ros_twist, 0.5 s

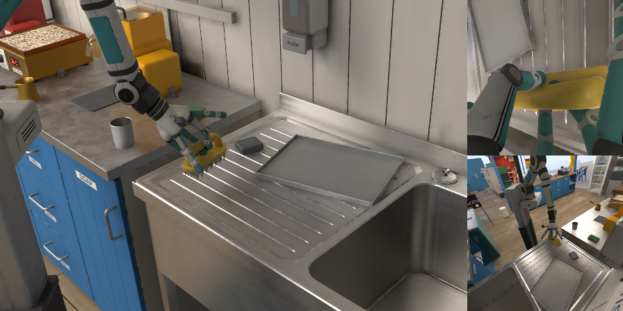R 344 -450 115, 2 -68 -73, 37 68 -63, 7, tips 0 -11 144, 102 -33 138, 7 9 145, -7 10 145, -102 -33 138. Camera -978 -632 836, 87 7 -49, 4 -100 -7

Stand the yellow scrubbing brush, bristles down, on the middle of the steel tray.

twist: {linear: {x: 0.015, y: -0.213, z: 0.020}, angular: {x: 0.07, y: 0.16, z: -0.13}}
gripper: {position: 0.003}
thumb: {thumb_x: 0.000, thumb_y: 0.000, thumb_z: 0.000}
index: {index_x: -0.013, index_y: 0.006, index_z: 0.007}
middle: {middle_x: -0.002, middle_y: -0.002, middle_z: -0.002}
ring: {ring_x: 0.001, ring_y: -0.002, ring_z: 0.001}
little: {little_x: 0.013, little_y: 0.006, little_z: 0.007}
